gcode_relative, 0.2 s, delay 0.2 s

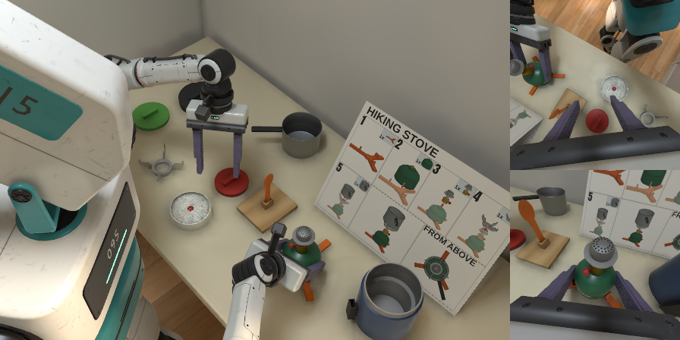R 435 260 842, 33 64 -69, 89 -46 0, 88. L 219 388 957, 1 -26 -97, -100 -1 -1, 74. Base. Camera 443 -428 1976, -11 63 -77, 99 16 0

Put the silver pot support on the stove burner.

T1 G91 G1 X0.0 Y0.0 Z0.0 A0.0 B0.0 C0.0 S75.9
T2 G91 G1 X-29.7 Y16.0 Z-6.2 A-2.0 B-0.5 C7.7 S74.0
